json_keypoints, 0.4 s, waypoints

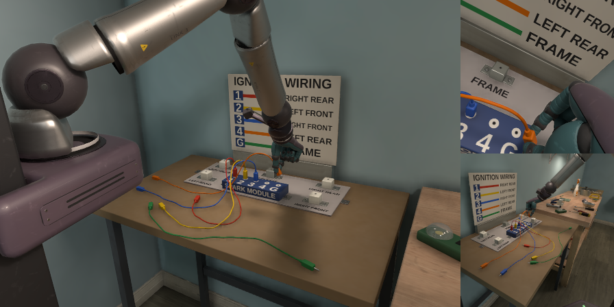R 642 -178 108, 3 21 -98, 98 -19 -1, 2, tips 15 33 124, 16 56 126, 6 45 63, -10 43 56, -22 42 51. Base. Camera -294 -489 503, 84 43 -33, 44 -90 -5
{"arm": {"points": [638.2, -203.1, 225.1, 630.9, -176.4, 107.8, 652.5, -180.5, 107.5], "thumb": [14.9, 33.4, 124.1], "index": [16.2, 55.7, 125.5], "middle": [6.3, 45.1, 62.7], "ring": [-10.1, 43.1, 55.8], "little": [-21.9, 41.5, 51.3]}, "base": [0.0, 0.0, 0.000]}

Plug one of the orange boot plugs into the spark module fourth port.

{"arm": {"points": [665.3, -207.3, 204.8, 660.2, -145.1, 101.8, 680.1, -146.9, 101.7], "thumb": [17.1, 52.4, 117.3], "index": [20.1, 36.4, 117.4], "middle": [6.2, 44.7, 63.4], "ring": [-10.4, 42.6, 55.9], "little": [-21.2, 40.6, 52.0]}, "base": [-0.2, -0.3, 0.000]}
